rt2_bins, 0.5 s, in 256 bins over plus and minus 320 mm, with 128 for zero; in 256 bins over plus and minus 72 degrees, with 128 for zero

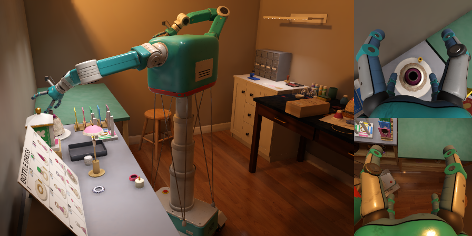R 310 -188 464, 49 48 -73, 35 -87 -34, 126, tips 0 -73 123, 72 0 123, 0 72 123, -72 0 123. L 536 552 197, 72 29 -63, 68 -49 55, 118, tips 0 70 123, 69 0 123, 0 -62 125, -63 0 124. Base. Camera -896 1397 664, 53 -78 -34, -83 -56 1

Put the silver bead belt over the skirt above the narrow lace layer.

0 128 128 128 128 128 128 0 128 128 128 128 128 128 128 128 128 128 128 128 128 128 133 128 128 128 9 128 128 128 128 128 128 128 128 128 128 128 128 128 128 128
